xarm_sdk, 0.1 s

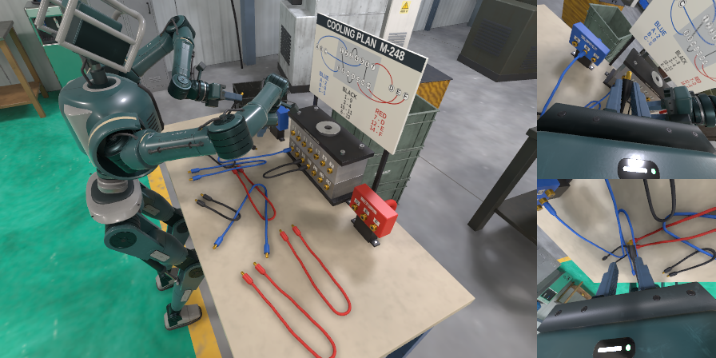R 471 -130 235, -10 39 -91, -19 -91 -37, 31. L 432 -23 315, 92 5 -39, 24 -86 45, 16. Base. Camera 109 -960 808, 32 67 -67, 90 -43 1
right.set_servo_cartesian([471.0, -129.7, 235.1, -158.0, 9.6, -8.0])
right.set_gripper_position(240)
left.set_servo_cartesian([431.6, -23.0, 314.7, 131.2, -53.3, 58.3])
left.set_gripper_position(126)
base.move(0.0, 0.0, 0.0)

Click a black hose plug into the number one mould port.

right.set_servo_cartesian([468.3, -128.4, 227.1, -158.0, 9.6, -8.2])
left.set_servo_cartesian([431.5, -23.2, 314.9, 131.1, -53.3, 58.4])
left.set_gripper_position(2)
base.move(-0.1, -0.1, 0.0)
